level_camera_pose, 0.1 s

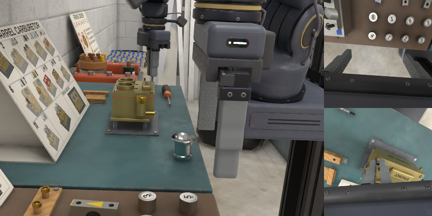R -19 210 1027, 0 100 0, 50 0 -87, 8. L 62 139 351, 0 100 0, -3 0 100, 110. Base. Camera 1128, 1 30 96, 100 -5 0
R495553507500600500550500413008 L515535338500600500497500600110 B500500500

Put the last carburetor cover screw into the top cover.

R495553507500600500550500413000
